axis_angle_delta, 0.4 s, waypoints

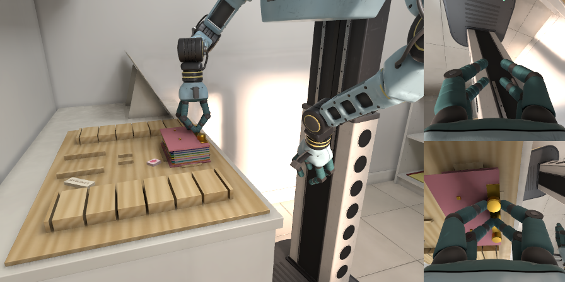R 326 -144 876, 2 7 -100, -97 25 0, 16, tips 18 -17 129, 19 15 130, -19 4 130, -19 -4 131. L 74 86 760, -31 -35 -88, 22 -93 29, 19, tips 19 18 131, 19 -18 131, -19 -18 131, -19 18 131. Base. Camera 666 633 1140, -43 -84 -34, -89 46 -2

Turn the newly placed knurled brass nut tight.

right position: 0.4 -0.2 0.2; rotation: 0.00 0.00 -1.00 13.7; gripper: 0.1; thumb: 0.0 3.4 -2.3; index: 0.0 -4.7 -4.3; middle: 0.0 -4.6 -5.0; ring: 0.0 4.6 -5.0
left position: 0.0 0.0 0.0; gripper: 2.0; thumb: 0.0 0.0 0.0; index: 0.0 0.0 0.0; middle: 0.0 0.0 0.0; ring: 0.0 0.0 -0.1
base: 0.0 0.0 0.0
